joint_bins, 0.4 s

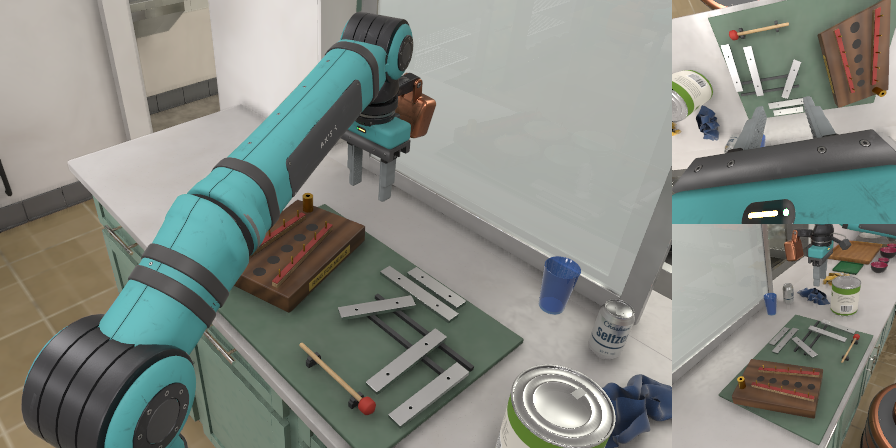R joints -16 -7 85 0 101 17, 548 136 344, 1 0 -100, 2 100 0, 53. Camera -77 -397 865, 58 56 -59, 70 -71 1

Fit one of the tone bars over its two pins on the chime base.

156 114 159 127 107 105 122
